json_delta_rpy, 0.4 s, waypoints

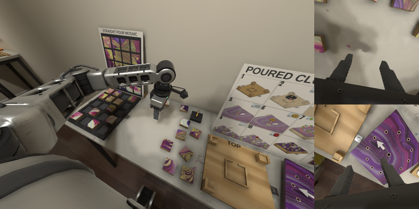R 297 -324 132, 0 0 -100, 69 -72 0, 58. L 421 168 61, 0 10 -99, -100 -2 0, 58. Base. Head 25 44. Camera 114 35 433, 65 30 -69, 42 -91 0

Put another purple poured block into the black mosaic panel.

{"right": {"position": {"x": -0.4, "y": -0.6, "z": -0.2}, "rotation": {"roll": -0.1, "pitch": 0.2, "yaw": -0.5}}, "left": {"position": {"x": -32.1, "y": -108.7, "z": 0.0}, "rotation": {"roll": -5.3, "pitch": -0.1, "yaw": 1.4}}, "head": {"pan": -0.1, "tilt": 0.0}}
